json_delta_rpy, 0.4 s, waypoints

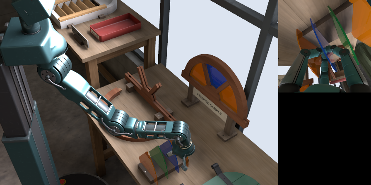R 554 -117 106, -23 44 -87, -79 43 43, 0, tips 0 -7 151, 10 6 152, -6 3 151. Base. Camera 315 -1033 1329, 7 74 -67, 100 -9 -1

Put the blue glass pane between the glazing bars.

{"arm": {"position": {"x": -0.3, "y": 0.0, "z": 16.5}, "rotation": {"roll": 0.0, "pitch": -0.1, "yaw": 0.0}, "grip": 0.18, "thumb": {"thumb_x": 0.0, "thumb_y": 21.5, "thumb_z": -14.3}, "index": {"index_x": -30.2, "index_y": -17.5, "index_z": -25.5}, "middle": {"middle_x": 28.2, "middle_y": -16.5, "middle_z": -25.2}}}
